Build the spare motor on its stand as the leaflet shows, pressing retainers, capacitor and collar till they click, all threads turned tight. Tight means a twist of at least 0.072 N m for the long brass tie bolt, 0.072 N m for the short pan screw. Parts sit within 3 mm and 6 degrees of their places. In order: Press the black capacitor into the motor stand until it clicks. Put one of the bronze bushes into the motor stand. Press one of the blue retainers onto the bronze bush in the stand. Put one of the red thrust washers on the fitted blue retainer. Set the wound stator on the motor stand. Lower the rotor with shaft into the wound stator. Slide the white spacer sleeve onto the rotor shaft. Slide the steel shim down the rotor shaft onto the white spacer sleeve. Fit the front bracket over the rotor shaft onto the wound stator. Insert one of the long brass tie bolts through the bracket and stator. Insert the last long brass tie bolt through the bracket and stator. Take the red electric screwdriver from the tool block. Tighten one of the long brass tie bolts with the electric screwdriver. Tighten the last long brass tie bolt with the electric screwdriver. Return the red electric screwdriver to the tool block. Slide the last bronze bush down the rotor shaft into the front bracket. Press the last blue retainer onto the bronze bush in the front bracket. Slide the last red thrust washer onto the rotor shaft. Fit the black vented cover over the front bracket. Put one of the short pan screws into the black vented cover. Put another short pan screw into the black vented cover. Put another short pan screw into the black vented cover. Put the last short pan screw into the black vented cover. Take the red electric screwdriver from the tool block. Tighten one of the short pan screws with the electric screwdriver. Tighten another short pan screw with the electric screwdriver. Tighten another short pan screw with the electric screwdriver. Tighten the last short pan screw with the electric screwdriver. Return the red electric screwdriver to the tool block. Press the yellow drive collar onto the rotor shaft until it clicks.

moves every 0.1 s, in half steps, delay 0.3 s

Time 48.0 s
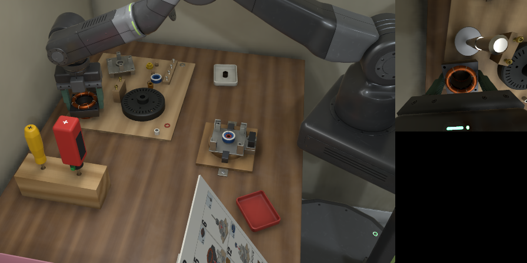C544 R424699478500600500599500512074e501592459

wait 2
R503466500
R503432500
R503400500
R509392499
R533402491500502500500
R560426481500506500500
R585460474500508500500
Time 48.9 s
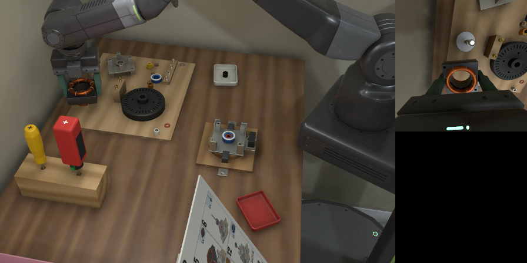C544 R425682478500600500599500512074e506582458

R597488470500508500500
R603502468500508500500
R603502468500508500500
R603502468499510498500
R603502468499510498500
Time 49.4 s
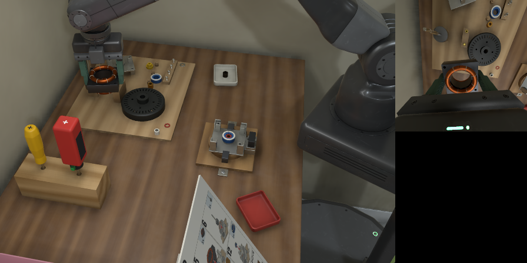C544 R447673471500600500600500505074e521561455

R601502469500508500500
R603502468500508500500
R603504468499508498500
R603504468499508498500
R603502468500510500500
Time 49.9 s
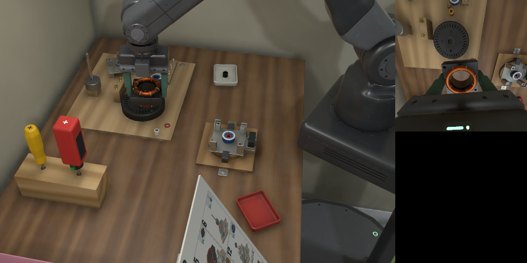C544 R474676462499600500600501497074e535547450

R603502468500510500500
R604504470500508500500
R601506469499508498500
R595518471499508498500
R581530476500508500500
